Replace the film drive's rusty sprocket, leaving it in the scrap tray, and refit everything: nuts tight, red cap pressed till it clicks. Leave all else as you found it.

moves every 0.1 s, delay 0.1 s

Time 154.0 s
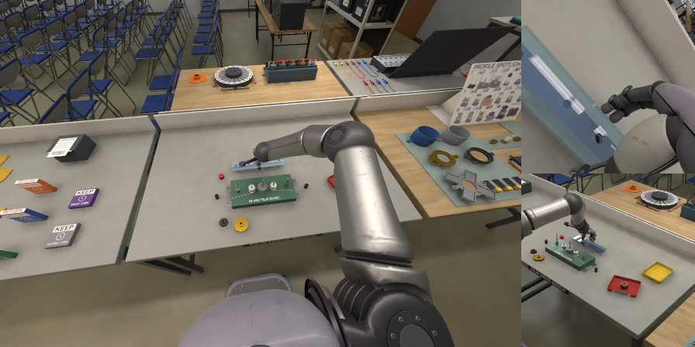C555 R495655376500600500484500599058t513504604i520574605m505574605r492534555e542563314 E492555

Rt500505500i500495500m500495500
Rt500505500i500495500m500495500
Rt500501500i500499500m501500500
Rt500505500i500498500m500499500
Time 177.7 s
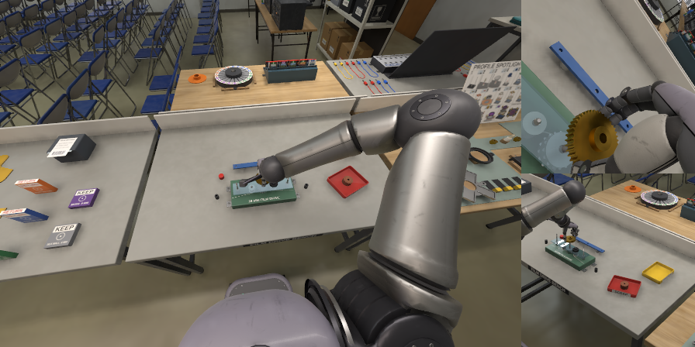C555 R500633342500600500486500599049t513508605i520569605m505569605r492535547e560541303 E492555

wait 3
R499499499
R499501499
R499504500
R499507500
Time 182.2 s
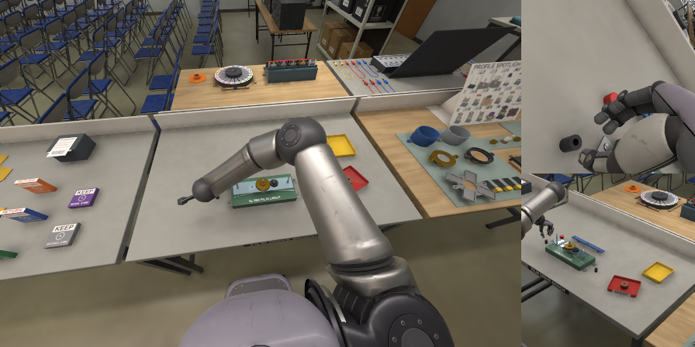C555 R454650335501600500486500599026t513520604i520559605m505558605r491534556e517559310 E492555

R500501499
R500500499
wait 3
R501500500
hold
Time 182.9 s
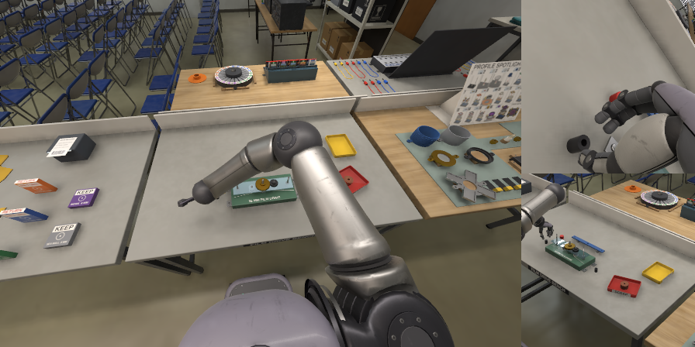C555 R453651335500600500486500599028t513519604i520560605m505559605r492534556e516560310 E492555

hold
hold
R500507499
R500513498
R499517498500500501500
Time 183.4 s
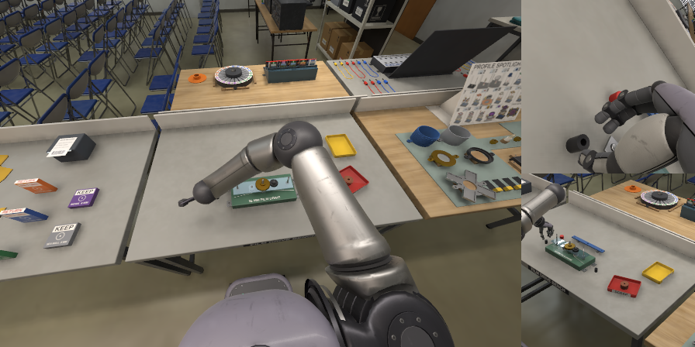C555 R454652336500600500486500599028t513519604i520560605m505559605r492534556e516560310 E492555

R499515499
R499510499
R500505499
hold
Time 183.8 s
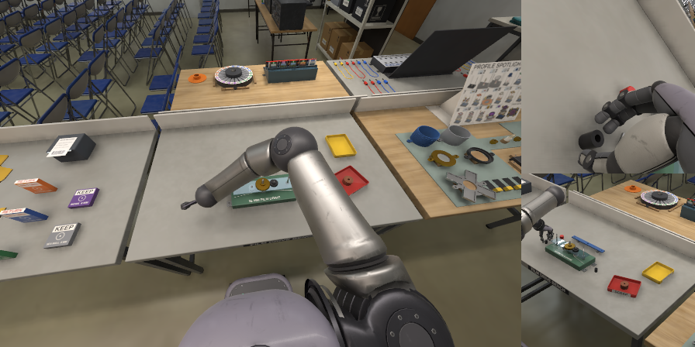C555 R453657335500600500486500599028t513519604i520560605m505559605r492534556e515564311 E492555

Rt500504500i500496500m500496500
Rt500505500i500495500m500495500
Ri500495500
Rt500504500i500495500m500495500
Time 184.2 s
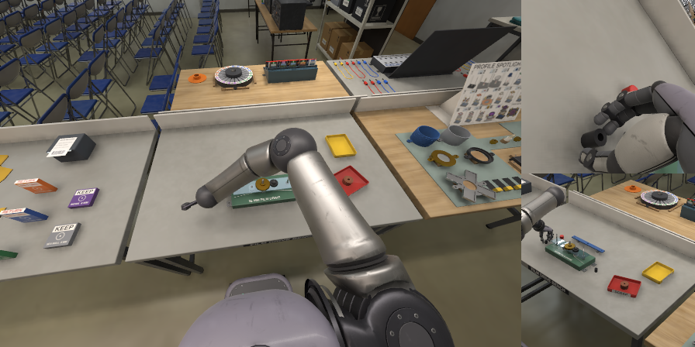C555 R453658335500600500486500599023t513521604i520557605m505557605r492534556e514564311 E492555

Rt500503500i500495500m500495500
Rt500503500i500495500m500495500
Rt500504500i500495500m500495500
Rt500504500i500495500m500495500
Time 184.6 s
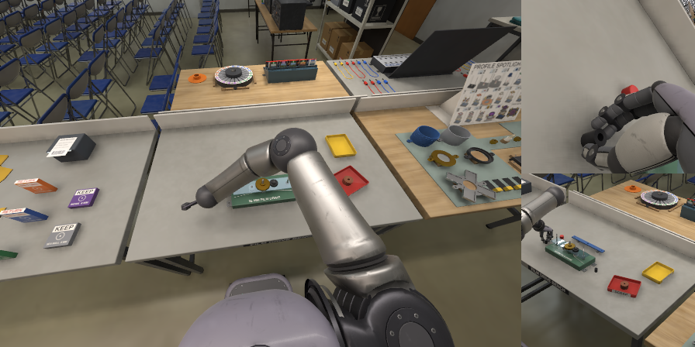C555 R453658335500600500486500599013t513525604i520551605m505551605r492534556e514564311 E492555

Rt500499500i500495500m500500499
Rt500503499i499499499m500499499
Rt501508497i499498498m500497498r500500498
Rt501510498
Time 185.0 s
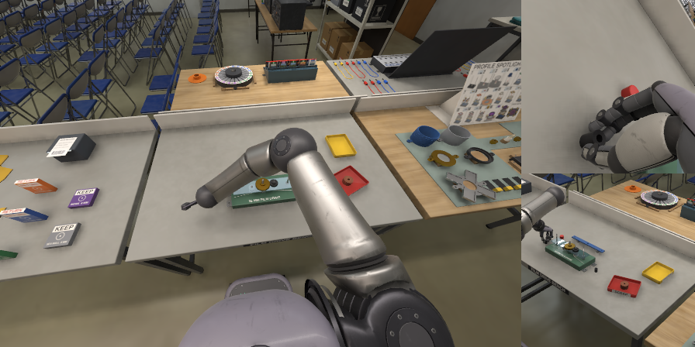C555 R453657335500600500486500599011t513525605i520547606m505549605r492534556e514564311 E492555

Rt501507498r500500497
Rt500505499
Rr500500498
Rr500500498
